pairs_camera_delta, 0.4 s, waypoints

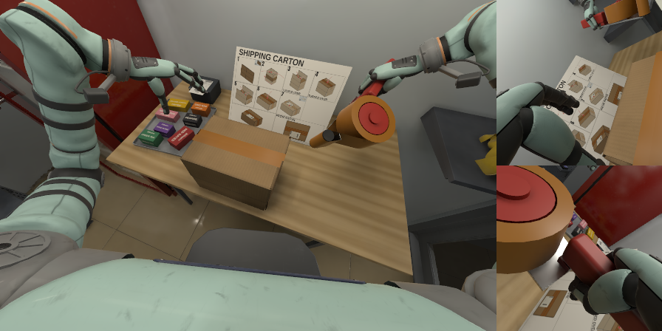R 312 -173 440, -6 48 87, -94 -33 12, 0, tips 26 57 83, 17 39 92, 5 30 72. L -153 -157 392, 23 39 89, -84 55 -2, 81, tips 13 11 103, 18 -89 104, 4 -89 105. Base. Camera 572, -1 -51 -86

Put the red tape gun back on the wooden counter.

R: position x=+60 y=+15 z=+84 rotation rx=-1.8 ry=-4.4 rz=-14.5 thumb thumb_x=-6 thumb_y=+12 thumb_z=-13 index index_x=-1 index_y=-11 index_z=-7 middle middle_x=+1 middle_y=-5 middle_z=-13 | L: position x=+0 y=+0 z=+0 thumb thumb_x=-1 thumb_y=-1 thumb_z=+0 index index_x=+0 index_y=+0 index_z=+0 middle middle_x=+0 middle_y=+0 middle_z=+0 | base forward=+0 left=+0 turn_left=+0.0
